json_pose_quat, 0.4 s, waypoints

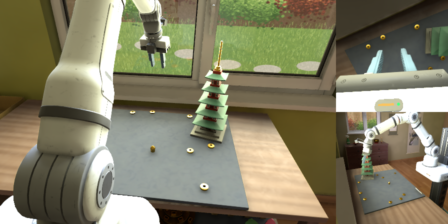R 742 -40 293, 28 -9 -96, -28 -96 0, 38. Base. Camera -159 -167 600, 86 7 -51, 10 -99 2
{"arm": {"position": [0.742, -0.040, 0.293], "rotation": [0.023, 0.979, -0.141, 0.145], "gripper": 0.038}, "base": [0.000, 0.000, 0.000]}

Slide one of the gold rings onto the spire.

{"arm": {"position": [0.768, 0.053, 0.173], "rotation": [0.034, 0.966, -0.138, 0.216]}}
